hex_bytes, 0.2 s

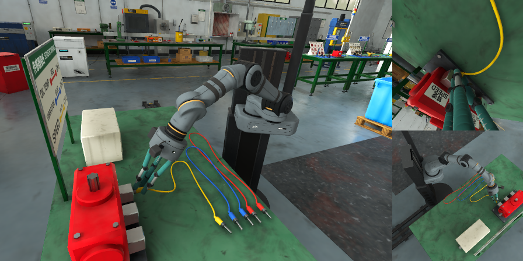R -146 474 523, -49 85 -20, 78 53 34, 18. Base. Camera 539, 3 45 89, 100 -6 0

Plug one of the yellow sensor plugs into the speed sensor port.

800800800800800800FF9800800800
